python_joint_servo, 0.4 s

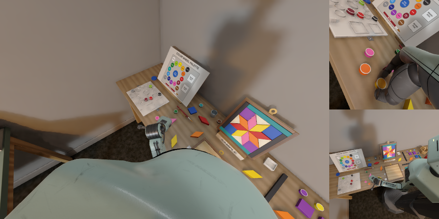R joints -46 -11 133 -23 -92 33, 384 226 25, 0 0 -100, 99 11 0, 21, tips 20 28 149, 20 84 150, 8 52 89, -13 49 79. Torso joints 576. Base. Camera 92 37 765, 49 29 -82, 51 -86 0
arm.servo_j([-0.809, -0.193, 2.329, -0.398, -1.613, 0.579])
arm.gripper.move(0.021)
arm.move_thumb(0.020, 0.028, 0.149)
arm.move_index(0.020, 0.084, 0.150)
arm.move_middle(0.008, 0.052, 0.089)
arm.move_ring(-0.013, 0.049, 0.079)
torso.move(0.576)
base.move(0.000, 0.000, 0.000)

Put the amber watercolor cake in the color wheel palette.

arm.servo_j([-0.809, -0.202, 2.315, -0.399, -1.590, 0.588])
arm.gripper.move(0.012)
arm.move_thumb(0.019, 0.034, 0.149)
arm.move_index(0.021, 0.075, 0.150)
arm.move_middle(0.008, 0.053, 0.089)
